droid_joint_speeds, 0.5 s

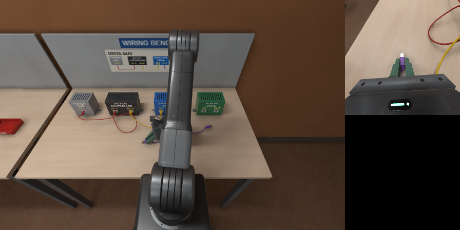R joints 6 66 114 -112 -46 0, 402 139 20, -20 68 -70, 96 28 0, 12. Torso joints 537. Base. Head 0 48. Camera -89 0 777, 67 0 -74, 0 -100 0

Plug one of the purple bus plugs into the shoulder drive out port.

[0.00, -0.04, 0.02, 0.00, -0.01, 0.02, 1.00, 0.000, 0.000, 0.000, 0.000, 0.00, 0.00]
